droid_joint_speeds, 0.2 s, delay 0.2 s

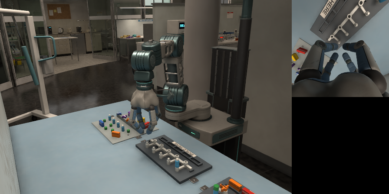R joints -2 -32 9 92 -1 79 34, 528 211 101, 0 0 -100, 100 1 0, 26, tips 0 -23 158, 22 0 158, 0 23 157, -22 0 157. Torso joints 495. Base. Camera 928 916 502, -47 -82 -32, -86 51 -3

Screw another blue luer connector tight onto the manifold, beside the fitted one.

[0.47, -0.19, -0.14, 0.17, -0.03, -0.06, -1.68, 0.84, 0.000, 0.000, 0.000, 0.000, 0.000, 0.000, 0.000, 0.000, 0.000, 0.000, 0.000, 0.000, 0.000, 0.000, 0.000, 0.00]
